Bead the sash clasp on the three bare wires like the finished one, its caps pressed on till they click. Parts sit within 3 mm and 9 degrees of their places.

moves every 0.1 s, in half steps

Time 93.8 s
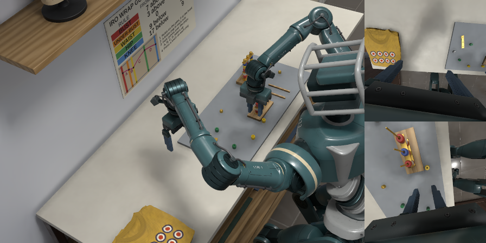C546 R533850586500600500583500445032e592774627 L468804522501600501568499574110e498763454

R483558424
R488554445
R492544467
R498524486
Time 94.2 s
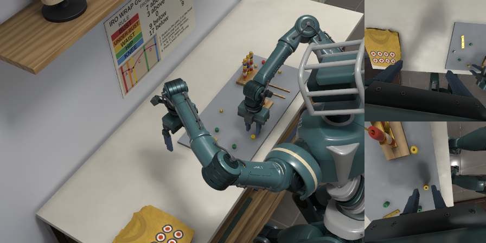C546 R530861574500600500583500445032e581778621 L468804522501600501568499574110e498763454

R499508496
R500500500
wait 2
R500518500
R500534500
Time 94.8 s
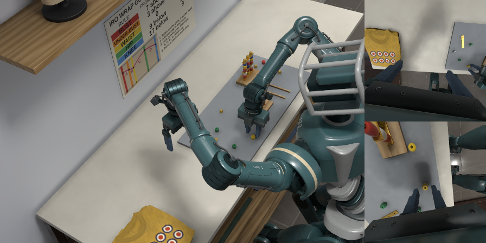C546 R530863573499600500583500445032e580779621 L468804522501600501568499574110e498763454

R500534500
R500520500e493506496
Re496498495
R500502500
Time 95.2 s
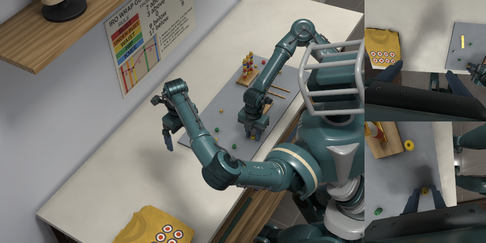C546 R530868573500600500583500445032e579780621 L468804522501600501568499574110e498763454

hold
R500500500500500500469
hold
hold
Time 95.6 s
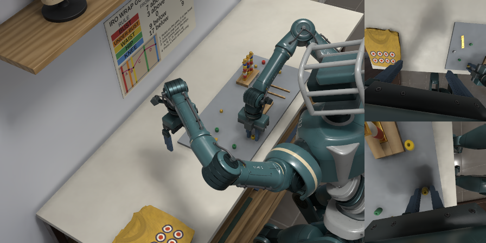C546 R530868573500600500583500445020e579780620 L468804522501600501568499574110e498763454

hold
hold
hold
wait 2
R501472502
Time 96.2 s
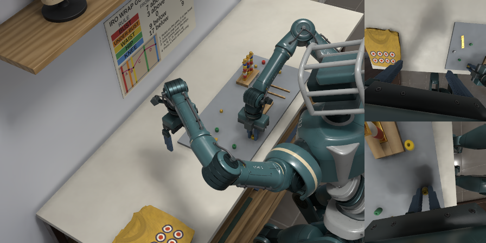C546 R530868573500600500583500445016e579780620 L468804522501600501568499574110e498763454

R502442506
R506418521
R514416538
R519422557
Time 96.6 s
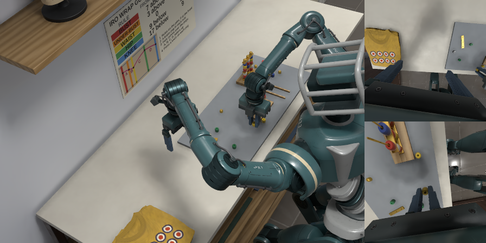C546 R532851579499600500583500445016e586775623 L468804522501600501568499574110e498763454

R523432568
R526440578e569486529
R528448584e571490527
R529454589
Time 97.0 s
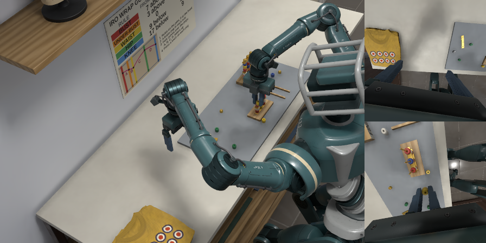C546 R537840593499600500583500445016e601772630 L468804522501600501568499574110e498763454

R529462589
R530470591
R528480586
R522494571
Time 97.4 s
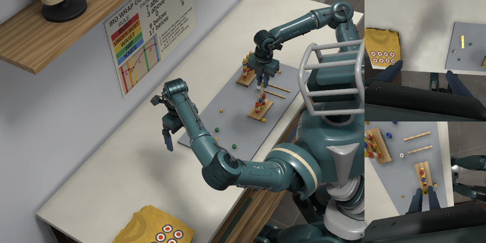C546 R544834613499600500583500445016e614775635 L468804522501600501568499574110e498763454

R516506547
R507508523
R502504508
hold
hold
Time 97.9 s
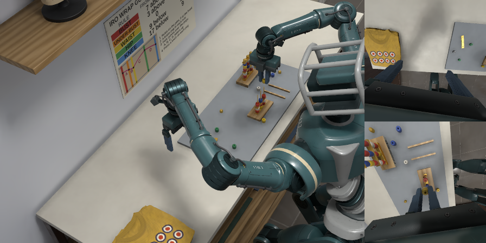C546 R545835618500600500583500445016e618777637 L468804522501600501568499574110e498763454

hold
R499518498e498498499
R499534498
R500536500
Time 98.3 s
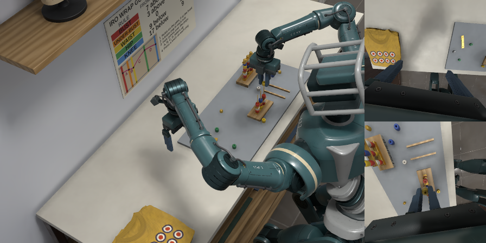C546 R545839617500600500583500445016e617777637 L468804522501600501568499574110e498763454

R500532500
R500542500
R500556500
R500552500
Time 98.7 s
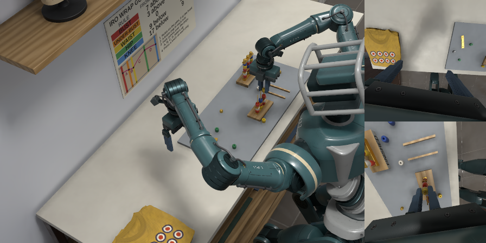C546 R545849617500600500583500445016e616781638 L468804522501600501568499574110e498763454

R500534500
R500514500
hold
hold
R500500500500500500515
